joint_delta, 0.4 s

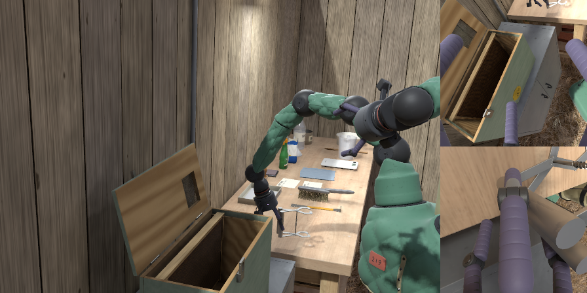R joints 64 33 27 77 -33 49 76, 182 -602 970, -37 16 -91, -84 36 40, 62. L joints 2 3 14 91 44 87 75, 439 72 1526, -15 -89 -43, -99 14 5, 102. Torso joints 462. Camera 1268 1025 1800, -44 -86 -25, -90 44 3

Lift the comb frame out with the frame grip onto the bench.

R501467506526517479500479 L500500500500500500500500
